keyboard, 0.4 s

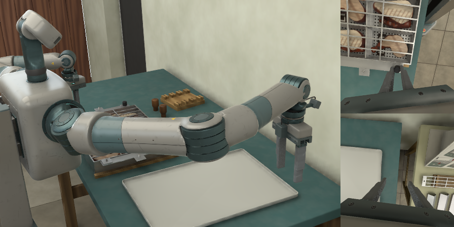R 313 730 1195, 0 100 0, 35 0 -94, 78. L -488 853 1993, 0 100 0, -77 0 -64, 21. Base. Camera 929, -2 40 91, 100 5 0

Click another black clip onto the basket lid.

L> r6 w1 x21
